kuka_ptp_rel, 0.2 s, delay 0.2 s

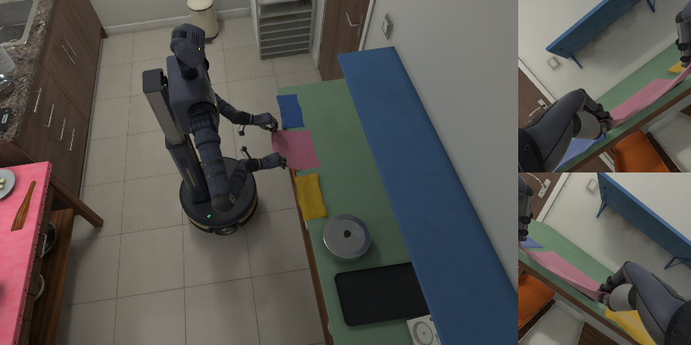R joints 9 74 -71 131 -55 -57 115, 397 -253 855, 58 10 -81, 81 7 59, 0, tips 14 42 125, 21 52 126, 4 49 125, -13 47 122, -27 49 110. L joints -2 12 -60 117 -54 -59 62, 405 -46 854, 57 -14 -81, -80 14 -59, 0, tips 15 -40 125, 22 -50 126, 4 -49 126, -13 -46 122, -28 -49 109. Torso joints 714. Base. Camera 192 -1178 2378, 5 50 -86, 98 -19 -6

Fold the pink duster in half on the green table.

R: PTP_REL {A1 0.70, A2 0.78, A3 0.28, A4 1.31, A5 3.52, A6 0.45, A7 -1.87}
L: PTP_REL {A1 0.19, A2 -0.40, A3 0.42, A4 1.06, A5 2.59, A6 -1.56, A7 -1.90}
